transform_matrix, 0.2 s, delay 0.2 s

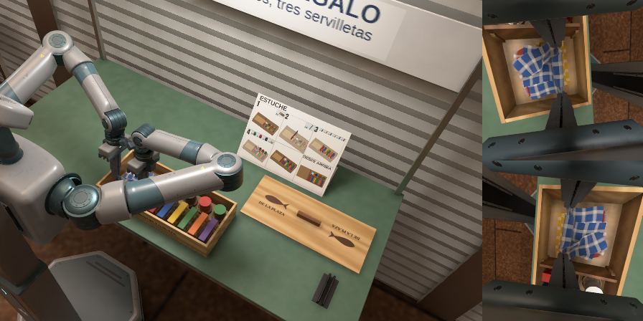R 354 -189 89, -19 1 -98, 98 -2 -19, 2. L 353 -57 90, -20 0 -98, -98 -4 20, 2. Base. Camera -308 -882 1390, 59 26 -77, 49 -87 8
right matrix: 0.021 0.981 -0.194 0.354 1.000 -0.020 0.005 -0.189 0.001 -0.195 -0.981 0.089; gripper: 0.002
left matrix: 0.035 -0.980 -0.198 0.353 -0.999 -0.036 0.003 -0.057 -0.010 0.197 -0.980 0.090; gripper: 0.002
base: 0.000 0.000 0.000

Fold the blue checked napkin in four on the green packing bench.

right matrix: 0.021 0.988 -0.153 0.369 1.000 -0.020 0.002 -0.189 -0.001 -0.153 -0.988 0.132; gripper: 0.003
left matrix: 0.036 -0.987 -0.156 0.370 -0.999 -0.037 0.003 -0.057 -0.009 0.156 -0.988 0.132; gripper: 0.003
